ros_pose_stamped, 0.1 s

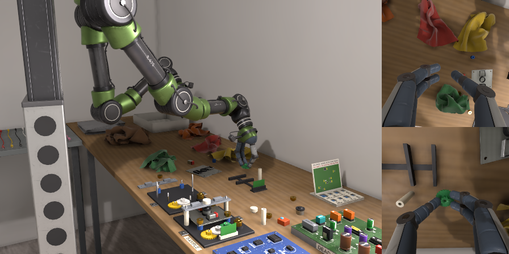R 615 -28 849, 0 3 -100, -26 97 2, 17, tips 0 -17 145, 12 17 147, -12 17 147. L 467 290 1005, 27 5 -96, 29 -96 3, 20, tips 0 20 146, 12 -18 147, -12 -18 147. Base. Camera -59 -1327 1330, 31 92 -22, 95 -32 -2
right_pose: {position: {x: 0.6150, y: -0.0280, z: 0.8494}, orientation: {x: -0.131, y: 0.991, z: 0.013, w: 0.004}}
right_gripper: {position: 0.0168}
right_thumb: {thumb_x: 0.0000, thumb_y: -0.0172, thumb_z: 0.1452}
right_index: {index_x: 0.0115, index_y: 0.0169, index_z: 0.1471}
right_middle: {middle_x: -0.0115, middle_y: 0.0166, middle_z: 0.1468}
left_pose: {position: {x: 0.4673, y: 0.2899, z: 1.0048}, orientation: {x: -0.979, y: -0.146, z: -0.140, w: 0.004}}
left_gripper: {position: 0.0205}
left_thumb: {thumb_x: 0.0000, thumb_y: 0.0197, thumb_z: 0.1458}
left_index: {index_x: 0.0115, index_y: -0.0179, index_z: 0.1470}
left_middle: {middle_x: -0.0115, middle_y: -0.0179, middle_z: 0.1470}
base: {forward: 0.0000, left: 0.0000, turn_left: 0.000}

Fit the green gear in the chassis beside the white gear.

right_pose: {position: {x: 0.5916, y: -0.0419, z: 0.8706}, orientation: {x: -0.128, y: 0.992, z: 0.012, w: 0.003}}
right_gripper: {position: 0.0021}
right_thumb: {thumb_x: 0.0000, thumb_y: -0.0024, thumb_z: 0.1390}
right_index: {index_x: 0.0115, index_y: 0.0044, index_z: 0.1418}
right_middle: {middle_x: -0.0115, middle_y: 0.0044, middle_z: 0.1422}
left_pose: {position: {x: 0.4674, y: 0.2900, z: 1.0046}, orientation: {x: -0.979, y: -0.146, z: -0.140, w: 0.004}}
left_gripper: {position: 0.0203}
left_thumb: {thumb_x: 0.0000, thumb_y: 0.0194, thumb_z: 0.1457}
left_index: {index_x: 0.0115, index_y: -0.0178, index_z: 0.1470}
left_middle: {middle_x: -0.0115, middle_y: -0.0180, middle_z: 0.1470}
